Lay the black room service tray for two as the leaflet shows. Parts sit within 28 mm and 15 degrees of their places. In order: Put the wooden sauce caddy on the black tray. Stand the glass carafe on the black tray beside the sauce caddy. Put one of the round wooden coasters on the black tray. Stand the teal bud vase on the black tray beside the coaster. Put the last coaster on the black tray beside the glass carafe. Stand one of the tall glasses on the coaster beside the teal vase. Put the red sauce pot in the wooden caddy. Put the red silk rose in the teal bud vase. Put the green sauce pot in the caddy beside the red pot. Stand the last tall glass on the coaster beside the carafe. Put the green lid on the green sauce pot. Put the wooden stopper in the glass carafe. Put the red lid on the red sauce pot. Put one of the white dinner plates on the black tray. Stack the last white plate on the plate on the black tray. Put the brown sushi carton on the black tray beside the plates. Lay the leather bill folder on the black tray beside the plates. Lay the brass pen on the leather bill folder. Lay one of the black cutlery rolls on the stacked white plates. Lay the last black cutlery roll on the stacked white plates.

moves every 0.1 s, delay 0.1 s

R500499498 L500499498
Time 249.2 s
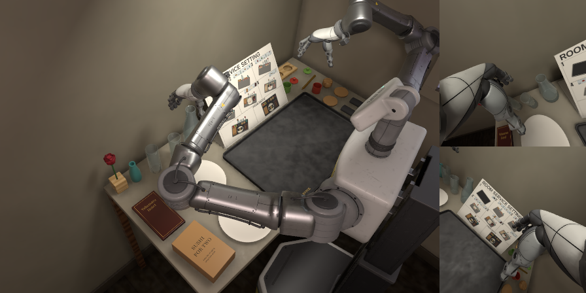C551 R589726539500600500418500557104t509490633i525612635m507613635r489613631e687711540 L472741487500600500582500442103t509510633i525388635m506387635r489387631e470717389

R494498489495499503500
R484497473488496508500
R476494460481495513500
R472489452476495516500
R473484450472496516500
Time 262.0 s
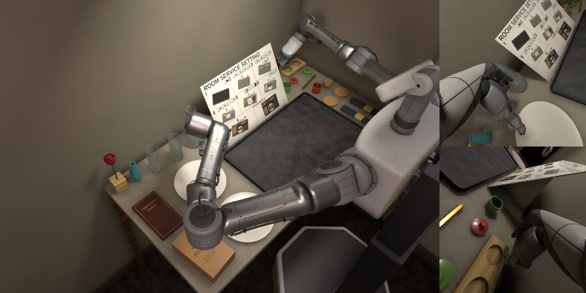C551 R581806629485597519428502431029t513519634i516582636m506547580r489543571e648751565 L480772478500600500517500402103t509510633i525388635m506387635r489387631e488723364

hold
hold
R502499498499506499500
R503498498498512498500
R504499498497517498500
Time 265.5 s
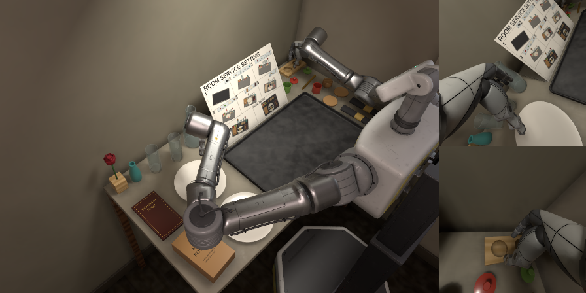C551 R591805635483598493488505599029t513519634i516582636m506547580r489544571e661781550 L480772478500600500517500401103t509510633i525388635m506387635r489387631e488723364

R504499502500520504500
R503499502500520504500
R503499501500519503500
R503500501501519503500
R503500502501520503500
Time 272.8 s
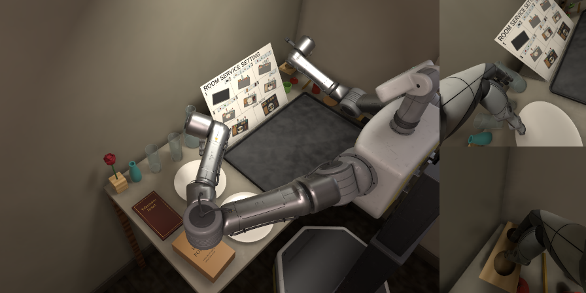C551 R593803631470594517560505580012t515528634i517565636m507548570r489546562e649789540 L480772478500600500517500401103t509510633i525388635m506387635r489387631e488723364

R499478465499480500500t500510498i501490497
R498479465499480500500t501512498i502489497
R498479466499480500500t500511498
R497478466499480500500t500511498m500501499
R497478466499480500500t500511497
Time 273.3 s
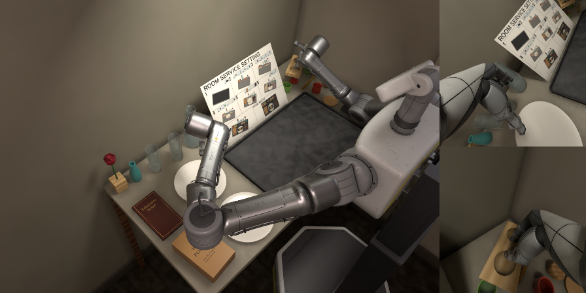C551 R592792613466594506529505596012t515529634i517565636m507548569r489547561e658793537 L480772478500600500517500401103t509510633i525388635m506387635r489387631e488723364

R496478466499480500500t500511497
R495478467499480500500t500511497e508498502
R494479467499480501500t500511497e506497504
R494479467499480501500t500511497
R493479467499480500500t500511497
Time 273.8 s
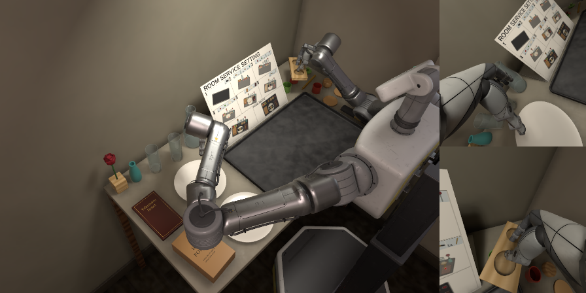C551 R589781595466594494495505600012t515529634i517565636m507549568r489547561e661793538 L480772478500600500517500401103t509510633i525388635m506387635r489387631e488723364

R492479468500480500500t500511497
R491481468500480500500t500511498e504491509
R491486468499480500500t500511498e515487515
R490492469499480500500t500511498e523484517
R490500469499479501500t500511497e527484515
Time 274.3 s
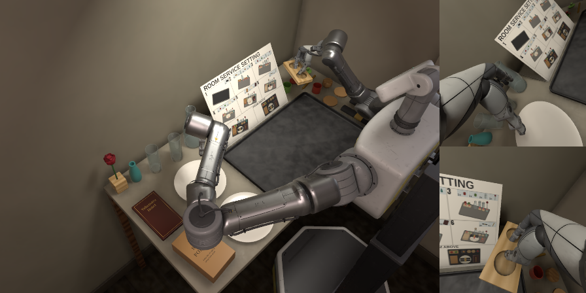C551 R584772578471594483461505592012t515529634i517565636m507549568r489547561e666789543 L480772478500600500517500401103t509510633i525388635m506387635r489387631e488723364

R489506469499479501500t500511497e521490509
R488511469499480500500t500511497e509499501
R487512469499481500500t500511497
R486513469499480501500t500511497
R486513470499480501500t500511497
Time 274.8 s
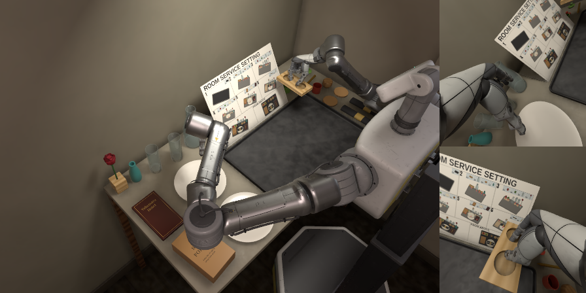C551 R578777562479594474431505572012t515529634i517565636m507549568r489547561e671787544 L480772478500600500517500401103t509510633i525388635m506387635r489387631e488723364

R485513470499480501500t500511498
R485513471499481500500t500511498
R484513471499481500500t500511498
R483512471500480500500t500511497
R483512471500480501500t500511497
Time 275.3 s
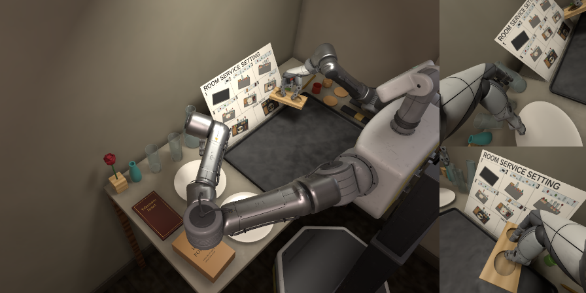C551 R570784547490594467410506544012t515529634i517565636m507549568r489547561e667789543 L480772478500600500517500401103t509510633i525388635m506387635r489387631e488723364

R483513471500481501500t500511497
R482514471499481500500t500511497
R481512472499481500500t500511497
R481512473500481501500t500511497e477501496
R480513473500481501500t500511498
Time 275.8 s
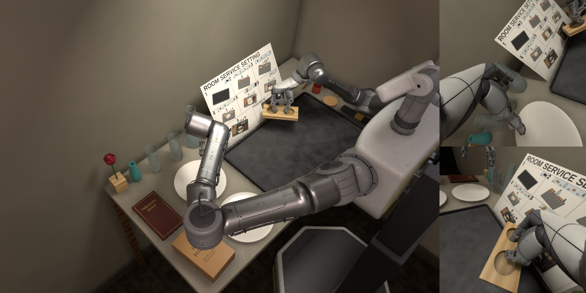C551 R560791532502594465401506510012t515529634i517565636m507549568r489547561e658789542 L480772478500600500517500401103t509510633i525388635m506387635r489387631e488723364

R480513472500480500500t500511498
R479512472500480500500t500511498
R478512473500481501500t500511497
R478512473500481501500t500511497
R478512473500481501500t500511497
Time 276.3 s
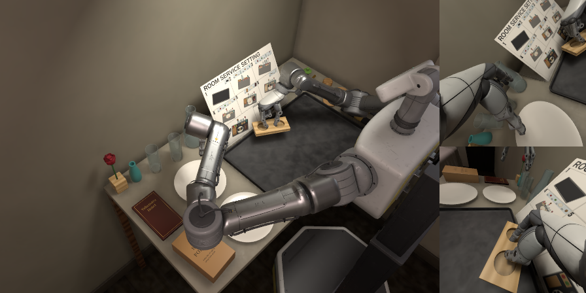C551 R549799518514594468404506474012t515529634i517565636m507549568r489547561e644787540 L480772478500600500517500401103t509510633i525388635m506387635r489387631e488723364

R477512474500481500500t500511497
R476512474500481500500t500511497
R476512474500482501500t500511497
R477510475500483501500t500511498e464492486
R479508478500484501500t500511498
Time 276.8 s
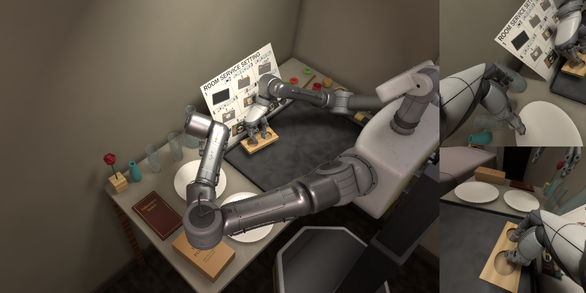C551 R537806504524594475418506443012t515529634i517565636m507549568r489547561e625783536 L480772478500600500517500401103t509510633i525388635m506387635r489387631e488723364

R483507483500487501500t500511498
R489509488500491500500t500511497e481489498
R495511494500496500500t500511497e492490505
R499513499t500511497e499495504
R502509501500500501500t500511497
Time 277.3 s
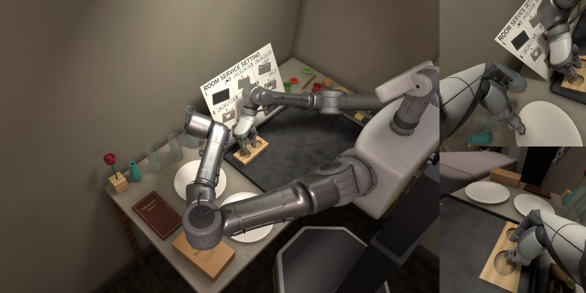C551 R530811498528594480429506429012t515529634i517565636m507549568r489547561e617779535 L480772478500600500517500401103t509510633i525388635m506387635r489387631e488723364

Rt500509498i501491497r500500499
Rt500506499i500494498
Rt500504499i500495498m500499502r500499501
R501499500t500504499i500496499
R501501500t500502500i501499500m500500501r500500501
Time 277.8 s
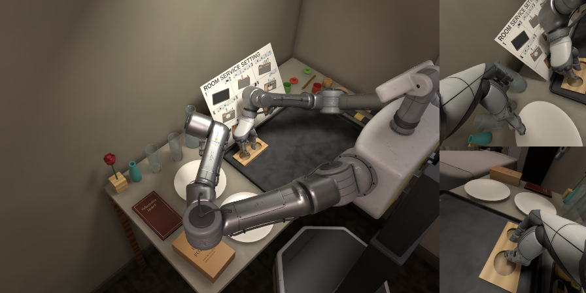C551 R530813498528594480429506429013t515528634i517565635m507548569r489546561e618779534 L480772478500600500517500401103t509510633i525388635m506387635r489387631e488723364

R501503500t500501500i501500500m500501499r500501499
Rt500499500i501500500
R502499499i500501500
R502490499501500501500t500499500i499502500m500500499
R502480500502500503500t500498500i499504500
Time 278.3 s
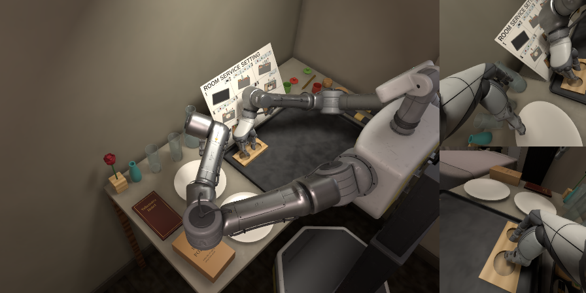C551 R530813498528594480429505429015t515526634i518567636m507549568r489547560e618779535 L480772478500600500517500401103t509510633i525388635m506387635r489387631e488723364

R503477499505500508500t499494500i499508500m500499503r500499503
R504482498509499513500t499496500i499509500m500499505r500499506
R504486498510499514500t500498500m500498508r500499506
R504488498510499513500t500501500m500500503r500499506
R503489498508500511500t500502500m500498505r500498505
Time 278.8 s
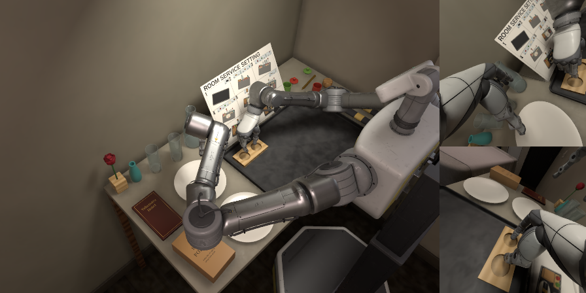C551 R530805498510599492429502429023t514522634i516577636m507547574r489545566e623780538 L480772478500600500517500401103t509510633i525388635m506387635r489387631e488723364

R503492499506500509500t500502500m500499504r500498504
R502496499503500505500
Rt500501500i500499500m500500502
R501499500m500501502
hold
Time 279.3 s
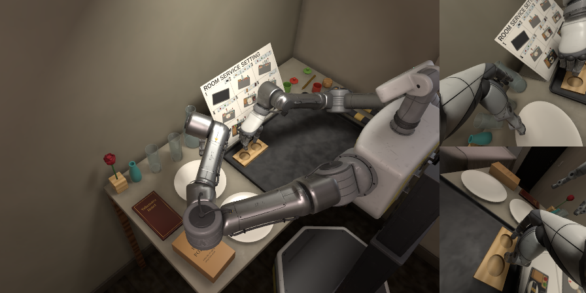C551 R530802497500600500429500429021t514525634i516577636m507546579r489543571e625781538 L480772478500600500517500401103t509510633i525388635m506387635r489387631e488723364

hold
hold
hold
R501499501
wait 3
R502497500 L502497500
R502493500e499493500 L502492500e499495503
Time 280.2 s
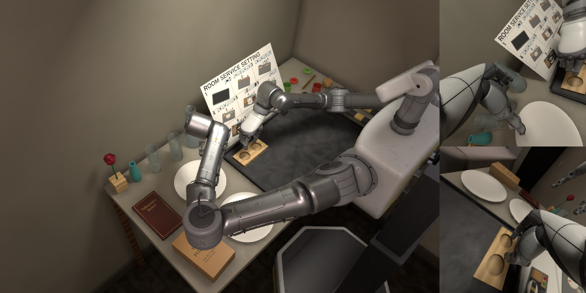C551 R530802498500600500429500429021t514525634i516577636m507547580r489543571e625781538 L480772478500600500517500401103t509510633i525388635m506387635r489387631e488723364

R501485500e499485499 L501485500e499487503
R501478500e498478499 L501478500e499480502
R502473499e497476500 L502473499e499477502
R502472500e497475501 L502471499e499477503
R501475500e498476500 L502474500e499479503
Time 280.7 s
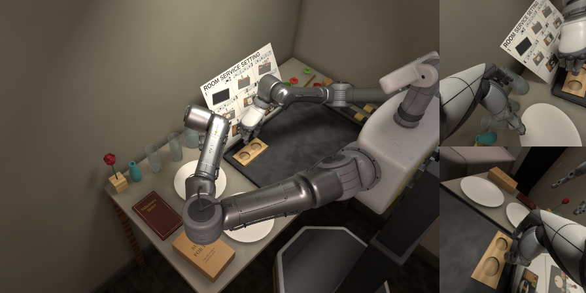C551 R530791498500600500429500429021t514525634i516577636m507547580r489543571e625770539 L480760478500600500517500401103t509510633i525388635m506387635r489387631e488712364

R501477500e498476500 L502476501e499479503
R502478499e499478500 L501477500e499479503
R502478500e499478500 L501478500e499480502
R502478500e499478499 L502478500e499481503
R501477500e498477499 L502477500e499480503
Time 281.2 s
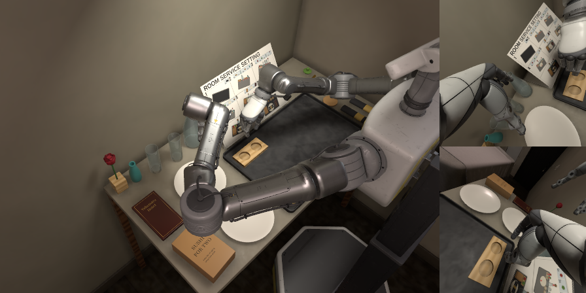C551 R530779498500600500429500429021t514525634i516577636m507547580r489543571e625759539 L480749478500600500517500401103t509510633i525388635m506387635r489387631e488701365

R501477500e498477500 L502476500e499479502
R502479500e498478500 L502478500e499480502
R502483500e500481498 L502483500e499483502
R502490500e500487498 L502490500e499490502
hold
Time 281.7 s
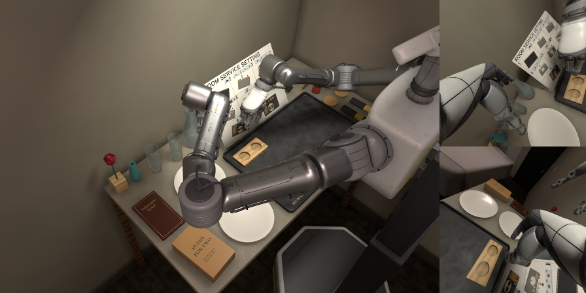C551 R530770498500600499429500429021t514525634i516577636m507547580r489543571e625749538 L480740478500600501517500401103t509510633i525388635m506387635r489387631e488691365

L501500499
hold
hold
L502498500
B501502495
B503509483
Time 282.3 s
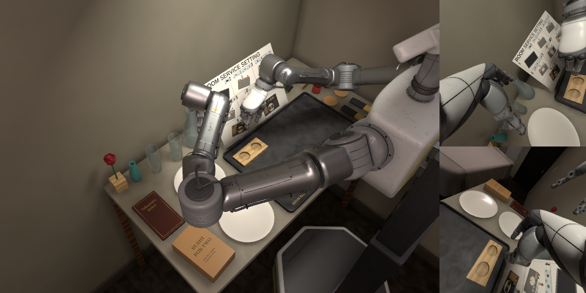C551 R530770498500600500429500429021t514525634i516577636m507547580r489543571e626749538 L480740478500600500517500401103t509510633i525388635m506387635r489387631e487691365

B505518467
B508527451
B511533439
B513537432
B514539428
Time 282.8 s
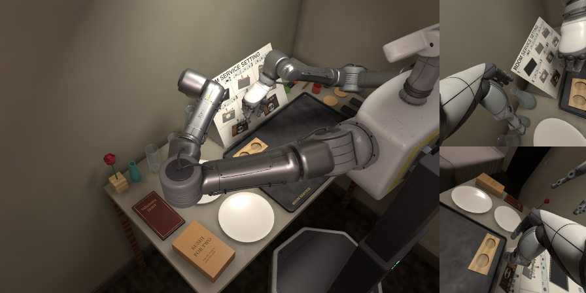C551 R532770509500600500419500441021t514525634i516577636m507547580r489543571e634749533 L480740497500600500501500400103t509510633i525388635m506387635r489387631e466691387

R502499500 B514538429
B512535434
B510530444
B507522458
B505514474
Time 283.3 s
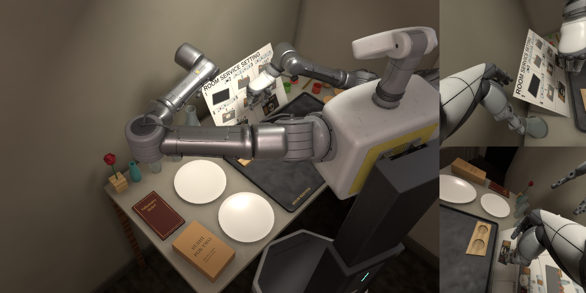C551 R537770524500600499408500462021t514525634i516577636m507547580r489543571e642749524 L484740525501600500478500402103t509510633i525388635m506387635r489387631e447691418

hold
hold
hold
hold
hold
